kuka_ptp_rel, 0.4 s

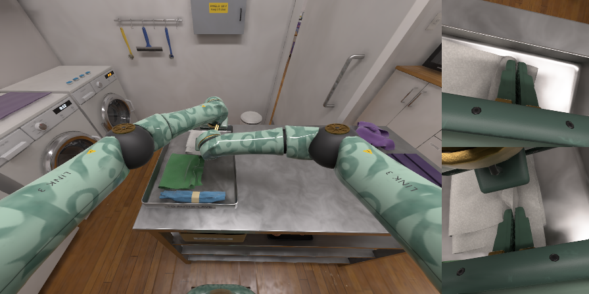R joints 89 4 -104 79 56 -77 119, 620 44 31, 71 8 -70, 1 -99 -11, 3. L joints 89 -5 -95 37 79 -72 -110, 717 37 31, 52 9 -85, 0 -99 -10, 3. Torso joints 299. Base. Head 0 45. Camera 163 0 477, 71 0 -71, 0 -100 0

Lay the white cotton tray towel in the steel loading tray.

R: PTP_REL {A1 0.46, A2 1.13, A3 -0.18, A4 1.44, A5 1.16, A6 -2.06, A7 -0.28}
R: GRIP(21.7)
L: PTP_REL {A1 -0.42, A2 -1.33, A3 1.04, A4 -2.03, A5 0.31, A6 1.51, A7 -1.04}
L: GRIP(21.9)
